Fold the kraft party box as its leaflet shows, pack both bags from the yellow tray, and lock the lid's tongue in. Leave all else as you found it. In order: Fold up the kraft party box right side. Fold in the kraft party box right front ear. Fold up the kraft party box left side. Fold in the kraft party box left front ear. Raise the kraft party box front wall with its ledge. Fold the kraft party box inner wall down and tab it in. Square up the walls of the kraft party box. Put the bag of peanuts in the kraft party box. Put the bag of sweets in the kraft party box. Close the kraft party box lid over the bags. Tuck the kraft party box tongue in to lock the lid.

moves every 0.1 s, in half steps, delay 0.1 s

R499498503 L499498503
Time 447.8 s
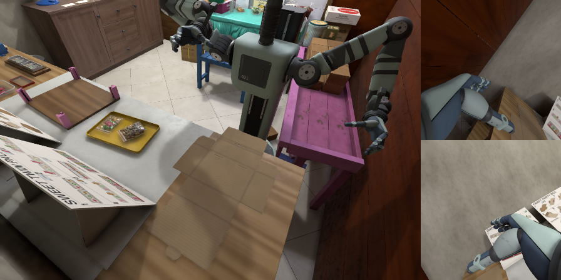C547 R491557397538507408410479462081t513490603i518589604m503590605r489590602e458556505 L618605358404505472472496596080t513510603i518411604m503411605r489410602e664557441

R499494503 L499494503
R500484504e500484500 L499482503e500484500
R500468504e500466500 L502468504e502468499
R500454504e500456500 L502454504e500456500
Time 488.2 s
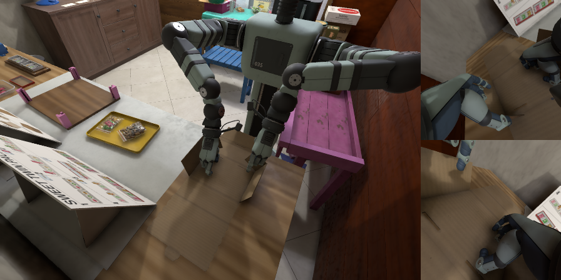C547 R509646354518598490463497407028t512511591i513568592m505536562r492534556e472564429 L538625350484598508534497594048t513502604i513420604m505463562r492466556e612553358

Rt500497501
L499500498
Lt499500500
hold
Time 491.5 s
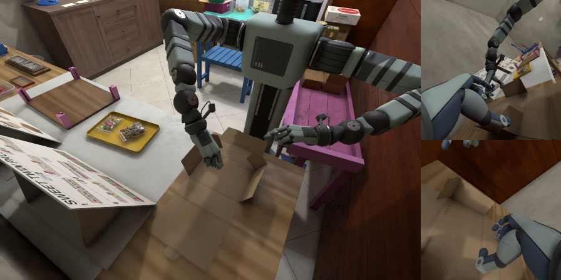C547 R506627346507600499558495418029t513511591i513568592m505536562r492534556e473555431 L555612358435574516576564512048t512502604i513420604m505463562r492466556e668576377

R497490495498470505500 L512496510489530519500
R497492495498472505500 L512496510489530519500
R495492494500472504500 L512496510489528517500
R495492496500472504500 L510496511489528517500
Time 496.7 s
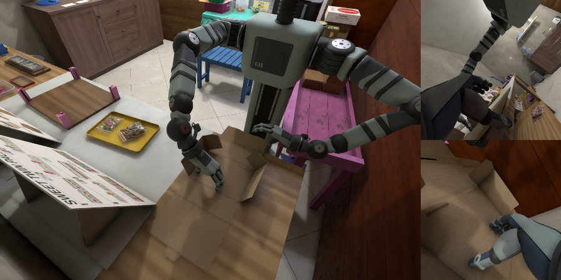C547 R505643343501600499585498448073t513495604i517581606m504581605r490582602e483567420 L554635388429562534556579474073t513504604i517418605m503418605r490417602e657585368

Rt498504500 L489450483506500508500
L483454466510500506500t500499501
L477458451514500506500
L472466440517500503500t499498501
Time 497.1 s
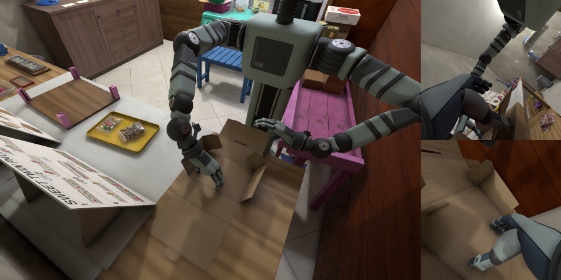C547 R505643343501600499585498448073t513496604i517581606m503582605r490582602e483568420 L551626382426556538552583479073t513504604i517418605m503418605r490417602e657584368

Rt498504501 L468476438520498499500
Rt498505501 L465484437521498496500
L465488435521498494500
L465490435522500486500
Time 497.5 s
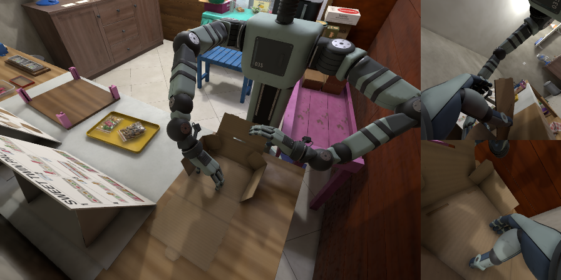C547 R505643343501600499585498448073t513496604i517581606m503582605r490582602e483567420 L544621366427551546554584494072t514503605i517418605m503418605r490417602e648586363

Rm499500501 L463494436524502481500e457512482
Rt498506501 L460498440525502478500t498499499
L463504445524502477500
L464506447524504477500t497499499
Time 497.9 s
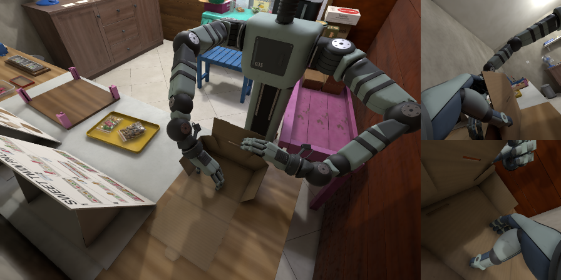C547 R505643343501600499585498448073t512496604i517581606m503582605r490582602e483567420 L536620353437552557567574507071t514502605i517418605m503418605r490417602e638588359

L467506454520504478500
Rm501500500 L497502499504500494500t497500500
R500510504 L529494548484498513500
L550498571477496521500t498500500
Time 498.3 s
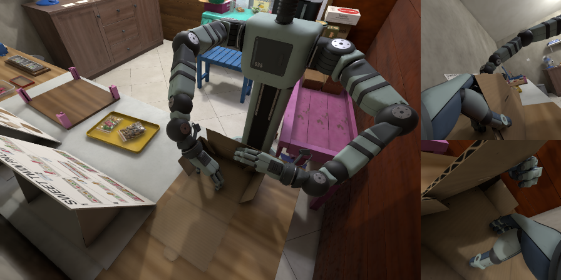C547 R505643342501600499585498448073t513497604i517581606m503582605r490582602e483567420 L535621352440553560570570509071t512502604i517418605m503418605r490417602e636587358

Rm501499500 L557506567477496521500
L563502522481500512500t500501500
L568492474485504501500t501501500
Rt499506501 L545492470490504498500
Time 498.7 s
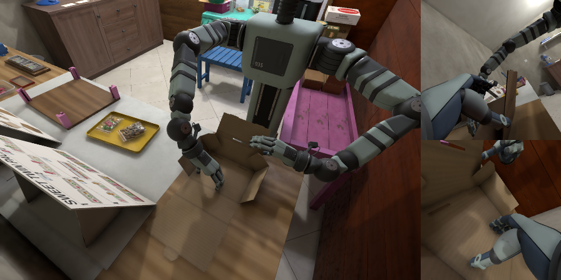C547 R505643343501600499585499448072t512497604i517581606m503582605r490582602e483567420 L547621358434554552563577500072t511503604i517418605m503418605r490417602e647585362

L516498487t502500500
hold
hold
hold
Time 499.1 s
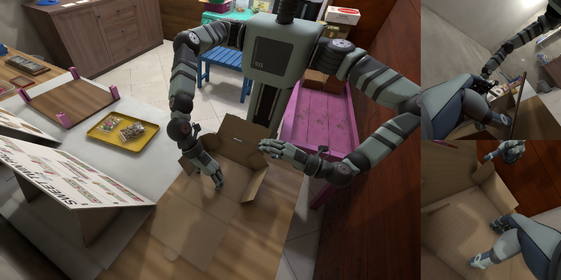C547 R505643342501600499585499448072t513497605i517581606m503582605r490582602e483567420 L551621355435556551564577497072t513503604i517418605m503418605r490417602e649583363

hold
hold
L498500501
Rm501498501
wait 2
R500462504 L499498494494492496500e512498505
R500418504 L498496487487486496500
R496400509498498496500t500499500m500500499 L501490488484484495500
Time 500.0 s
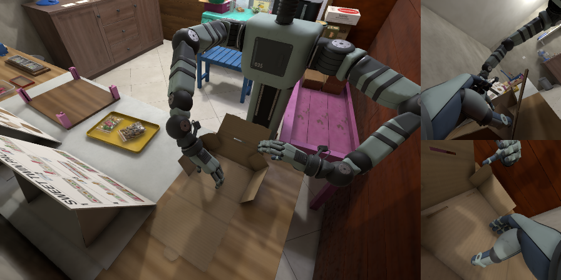C547 R504635342501600499585499448067t511502605i517581606m504580606r490582602e482562422 L551621353433560545565576497072t513503604i517418605m503418605r490417602e652582364

R492414520496494493500t501496499m499501499 L500490491481484494500
R480442535492486484500t501495499 L497494490481484494500
R471472549490478476500 L497494486484482495500
R467486555489474474500 L495494487486482494500
